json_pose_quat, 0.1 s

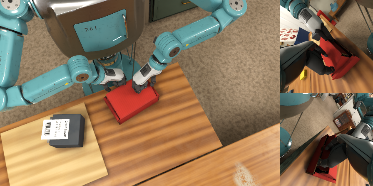R 336 -28 92, 15 -4 -99, -2 100 -5, 28, tips 15 17 125, 15 77 125, 6 44 74. L 388 79 102, 19 6 -98, -12 99 4, 28, tips 15 -17 124, 15 -77 125, 6 -43 74. Base. Camera 705 -64 930, -34 13 -93, 37 93 -1
{"right": {"position": [0.336, -0.028, 0.092], "rotation": [0.073, -0.012, 0.997, -0.023], "gripper": 0.028, "thumb": [0.015, 0.017, 0.125], "index": [0.015, 0.077, 0.125], "middle": [0.006, 0.044, 0.074]}, "left": {"position": [0.388, 0.079, 0.102], "rotation": [0.096, -0.060, 0.993, 0.026], "gripper": 0.028, "thumb": [0.015, -0.017, 0.124], "index": [0.015, -0.077, 0.125], "middle": [0.006, -0.043, 0.074]}, "base": [0.000, 0.000, 0.000]}

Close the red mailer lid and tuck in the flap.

{"right": {"position": [0.334, -0.028, 0.084], "rotation": [0.072, -0.010, 0.997, -0.024], "gripper": 0.029, "thumb": [0.016, 0.017, 0.125], "index": [0.015, 0.077, 0.126], "middle": [0.006, 0.043, 0.074]}, "left": {"position": [0.383, 0.077, 0.097], "rotation": [0.075, -0.068, 0.993, 0.054], "index": [0.015, -0.077, 0.126]}}
